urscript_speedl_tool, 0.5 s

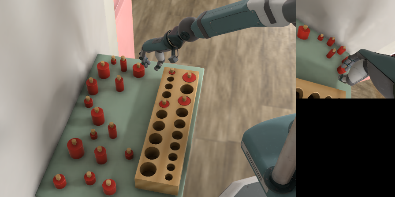R -3 959 1004, -6 100 4, -87 -7 49, 21, tips 15 29 124, 24 65 125, 6 65 125. Base. Camera 1062, -1 75 66, 100 2 0

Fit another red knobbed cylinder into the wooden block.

speedl(in_tool([-0.045, 0.119, 0.049, 0.01, 0.01, 0.08]), a=5)
rq_move(199)
set_thumb([0.000, 0.000, 0.000])
set_index([0.000, 0.000, 0.000])
set_middle([0.000, 0.000, 0.000])
set_base([0.000, 0.000, 0.000])
